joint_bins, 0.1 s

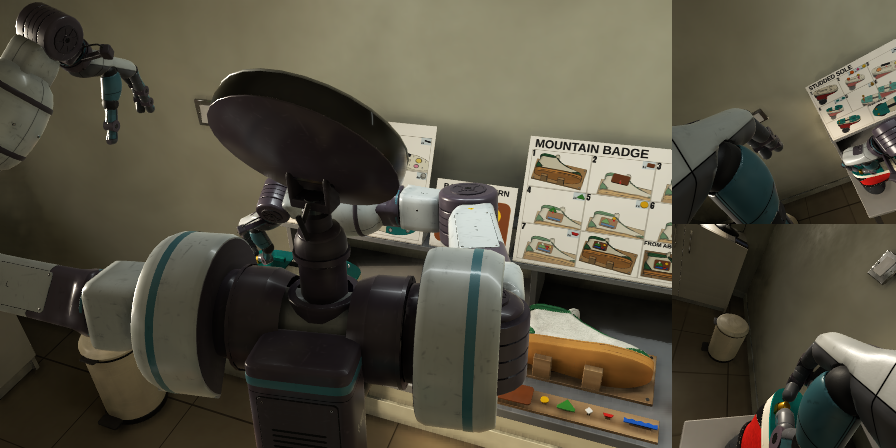R joints 85 -2 -92 81 51 -57 44, 620 376 214, 0 0 -100, 67 74 1, 3, tips 25 41 133, 27 74 136, 9 55 89. L joints -3 90 57 114 93 -96 24, 454 521 682, 0 0 -100, -100 0 0, 119, tips 21 14 152, 30 -130 154, 6 -130 154. Torso joints 558. Base. Camera -634 -244 1216, 79 26 -56, 24 -97 -10

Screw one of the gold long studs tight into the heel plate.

128 128 128 128 128 128 128 11 124 129 128 132 127 128 128 128 128 128 128 128 128 128 128 128 255 128 128 128 128 128 128 128 128 128 128 128 128 128
